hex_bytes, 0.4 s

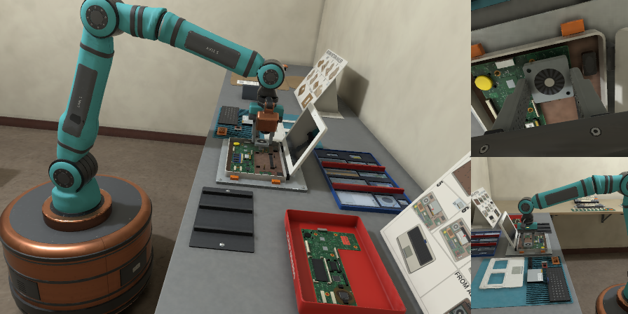R 133 441 1097, 0 100 0, 100 0 -3, 47. Camera 478, 4 43 90, 100 -9 0

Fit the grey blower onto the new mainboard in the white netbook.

80680389180480181C9EC
